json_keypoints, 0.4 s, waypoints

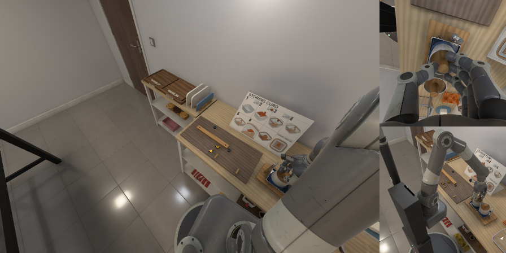R 470 -120 142, 1 -1 -100, 100 4 1, 21, tips 0 -21 176, 30 14 176, 0 23 179, -30 14 176. Base. Camera 2 198 836, 51 34 -79, 55 -83 0
{"arm": {"points": [468.2, -118.3, 261.7, 449.3, -120.5, 141.5, 489.9, -118.7, 141.9], "thumb": [0.0, -21.4, 175.9], "index": [30.3, 14.3, 176.3], "middle": [0.0, 22.6, 178.9], "ring": [-30.3, 14.2, 176.5]}, "base": [0.0, 0.0, 0.000]}

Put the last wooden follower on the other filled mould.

{"arm": {"points": [468.4, -118.3, 261.8, 446.0, -120.7, 141.5, 493.5, -118.6, 142.1], "thumb": [0.0, -25.3, 176.1], "index": [30.3, 18.5, 176.3], "middle": [0.0, 26.6, 179.1], "ring": [-30.3, 18.2, 176.8]}, "base": [0.2, 0.0, 0.000]}
